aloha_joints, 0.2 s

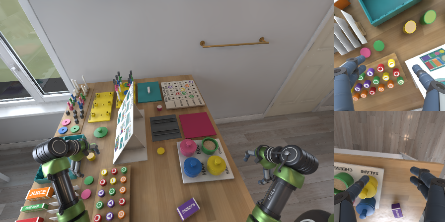R joints 40 0 129 -147 101 -42, 400 -410 1009, 0 0 -100, -96 -29 0, 90, tips 0 -54 145, 12 53 146, -12 53 146. L joints 26 4 122 30 -96 140, 474 348 998, 1 0 -100, 90 -43 0, 103, tips 0 60 145, 12 -60 146, -12 -59 146. Torso joints 683. Base. Camera 113 -4 1691, 70 -3 -71, -5 -100 0
[0.448, 0.066, 2.125, 0.529, -1.682, 2.447, 0.81, 0.000, 0.060, 0.145, 0.012, -0.060, 0.146, -0.012, -0.059, 0.146, 0.699, -0.006, 2.247, -2.557, 1.771, -0.730, 0.71, 0.000, -0.054, 0.145, 0.012, 0.053, 0.146, -0.012, 0.053, 0.146, 0.683, 0.000, 0.000, 0.000]

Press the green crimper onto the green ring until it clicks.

[0.448, 0.067, 2.123, 0.528, -1.681, 2.447, 0.81, 0.000, 0.060, 0.145, 0.012, -0.060, 0.146, -0.012, -0.059, 0.146, 0.697, -0.005, 2.245, -2.558, 1.770, -0.730, 0.71, 0.000, -0.054, 0.145, 0.012, 0.053, 0.146, -0.012, 0.053, 0.146, 0.683, 0.000, 0.000, 0.000]
